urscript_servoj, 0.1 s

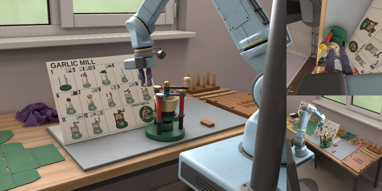R joints -25 29 -12 109 -12 60 -125, 486 117 977, -15 -8 -99, 86 49 -17, 13. Torso joints 532. Base. Camera -412 693 1252, 81 -50 -29, -52 -85 1
servoj([-0.4431, 0.5081, -0.2118, 1.9073, -0.2070, 1.0559, -2.1769])
rq_move(208)
set_torso([0.532])
set_base([0.000, 0.000, 0.0000])

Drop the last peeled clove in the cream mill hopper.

servoj([-0.3668, 0.4920, -0.1678, 1.9101, -0.3144, 1.0557, -2.4188])
rq_move(217)
